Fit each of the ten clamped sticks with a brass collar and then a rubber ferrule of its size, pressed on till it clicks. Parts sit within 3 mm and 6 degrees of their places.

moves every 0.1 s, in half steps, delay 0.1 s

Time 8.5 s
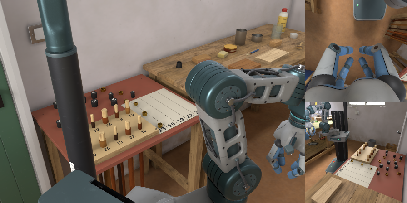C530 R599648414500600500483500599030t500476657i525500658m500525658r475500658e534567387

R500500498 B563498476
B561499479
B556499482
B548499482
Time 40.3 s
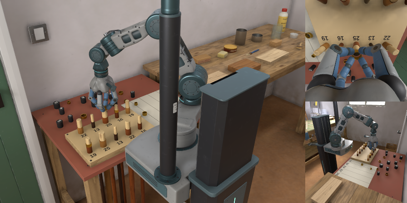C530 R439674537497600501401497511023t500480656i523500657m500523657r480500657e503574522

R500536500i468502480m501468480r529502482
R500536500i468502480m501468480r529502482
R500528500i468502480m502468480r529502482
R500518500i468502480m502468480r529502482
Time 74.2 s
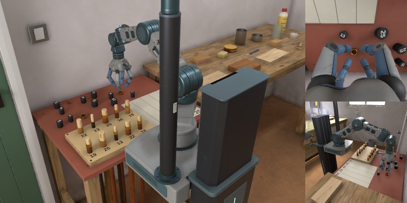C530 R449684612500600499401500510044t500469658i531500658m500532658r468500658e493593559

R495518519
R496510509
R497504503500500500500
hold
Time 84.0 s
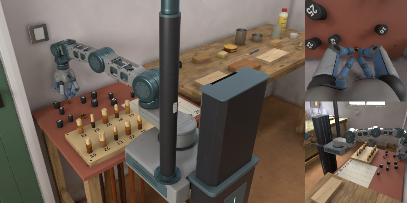C530 R381688590497600502401497510016t500481656i517500654m500515654r485500654e441620547

Rt500501500i498500500m500498500r502500500
Rt500498502i505500503m500507503r493500503
hold
hold
Rm500502501r498500501
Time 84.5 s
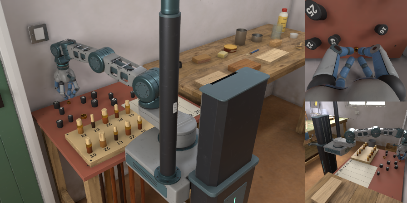C530 R381688590497600502401497510024t500478658i521500657m500521657r479500657e441620547

R500504500t500498500i503500500m500503500r497500500
R499524498
R499546498t500498500r498500500
R500546500
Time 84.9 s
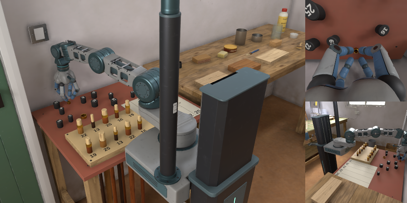C530 R381693590497600502401497510028t500476658i524500657m500524657r476500657e441622547

R500532500
R500516500
hold
hold
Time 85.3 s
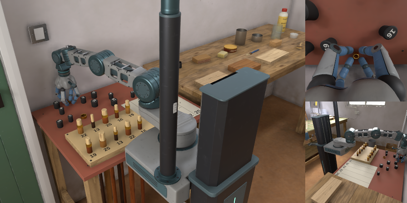C530 R381697590497600502401497510029t500476658i524500657m500524657r476500657e441624547

hold
R500502500t500506500i495500500m500496500r504500500
R500504500
R500504500t500506500m500496500r505500500
Rt500506500i495500500m500496500r505500500
Rt500505500i495500500m500496500r505500500
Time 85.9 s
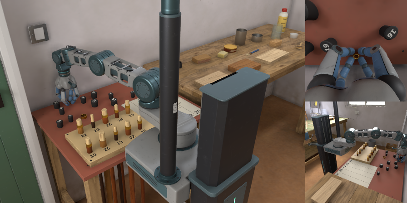C530 R381697590497600502401497510019t500482658i519500657m500520657r480500657e441624547

Rt500505500i495500500m500496500r505500500
Rt500500499i498500500m500501500r500500499
R499502498t500508496i489500494m500488494r512500494e504502501
R504488491t500516491i477500486m500476486r524500486e512484503
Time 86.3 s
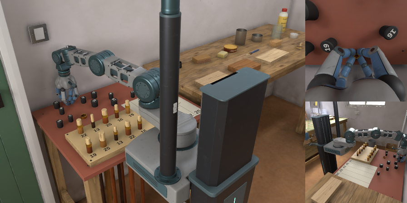C530 R381697590497600502401497510015t500485658i517500658m500519658r482500658e441624547

R515470481t500522487i469500479m500468479r532500479e524456502
R532456458t500520487e547424495
R549454433t500519488i471500480r530500480e566408483
R561456418m500468479
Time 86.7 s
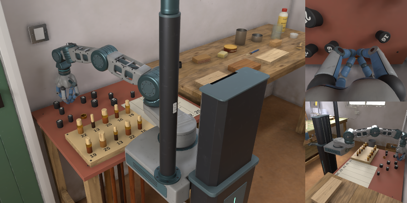C530 R384693586497600502401497510011t500488656i515500657m500518657r484500657e446615547

R564458412499500498500
R564460412
R564462412
R564464412
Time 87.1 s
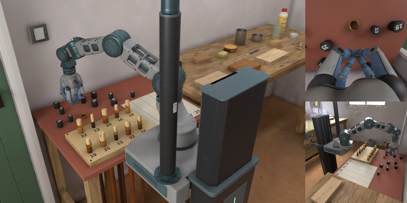C530 R396684568497600503401497510011t500488656i514500656m500518657r484500657e461597539

R564464410
R562466410e567454458
R564468410
R564470410497500497500
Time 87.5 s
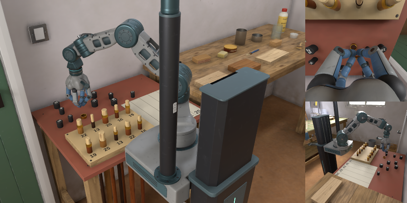C530 R409677550497600503401497510011t500488656i514500656m500518657r484500657e476585530

R562472412
R555478423
R546486437t500517490i471501480r530501480
R531496458i471501480r530501480
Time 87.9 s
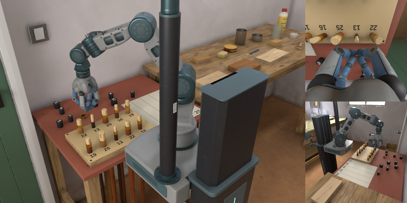C530 R423671531498600502401497510011t500488656i514500656m500518657r484500657e491575521

R517502473i471501480r530501480
R509504488i471502481r530502480
R503504495i471502480r530502479
Ri471502480r530502479
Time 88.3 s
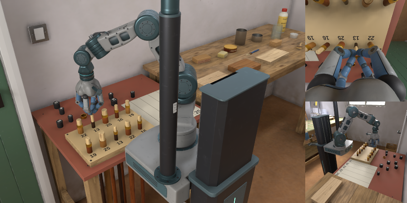C530 R427671526498600502401498510011t500488656i514500657m500518657r484500657e493574520

Ri471502480r530502480
Ri471502480r530502480
Ri471502480r530502480
Ri471502480r530502480
R502502500i471502480r530502480
R503506503500500502500i471502480m499468478r530502480
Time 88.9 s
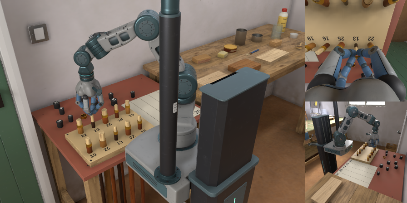C530 R427671526498600501401498510011t500488656i514500657m500518657r484500657e492574520

R503510503499500504500i471502480r530502480
R501514502i471502480r530502480
R500520500i471502480r530502480
R500532500i471503480r530503480
